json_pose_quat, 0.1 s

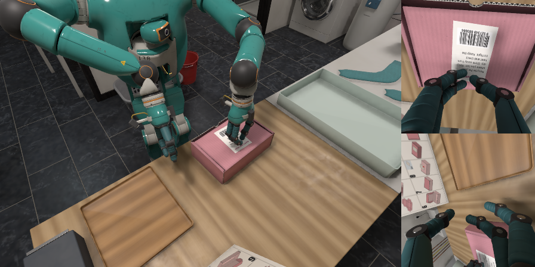R 621 -95 945, 61 1 -79, -79 1 -61, 36, tips 0 -34 146, 12 37 147, -12 3 143. L 625 137 906, 9 2 -100, -29 96 -1, 3, tips 0 11 145, 12 -10 147, -12 -10 147. Base. Camera 1019 -164 1480, -61 25 -75, 40 92 -2
{"right": {"position": [0.621, -0.095, 0.945], "rotation": [0.235, -0.665, 0.673, -0.223], "gripper": 0.036, "thumb": [0.000, -0.034, 0.146], "index": [0.012, 0.037, 0.147], "middle": [-0.012, 0.003, 0.143]}, "left": {"position": [0.625, 0.137, 0.906], "rotation": [0.048, -0.146, 0.988, 0.004], "gripper": 0.003, "thumb": [0.000, 0.011, 0.145], "index": [0.012, -0.010, 0.147], "middle": [-0.012, -0.010, 0.147]}, "base": [0.000, 0.000, 0.000]}

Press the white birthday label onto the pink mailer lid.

{"right": {"position": [0.621, -0.094, 0.944], "rotation": [0.234, -0.666, 0.672, -0.222], "gripper": 0.037, "thumb": [0.000, -0.033, 0.146], "middle": [-0.012, 0.003, 0.142]}, "left": {"position": [0.625, 0.137, 0.905], "rotation": [0.047, -0.146, 0.988, 0.004], "gripper": 0.004, "thumb": [0.000, 0.011, 0.146], "index": [0.012, -0.009, 0.147], "middle": [-0.012, -0.009, 0.147]}}
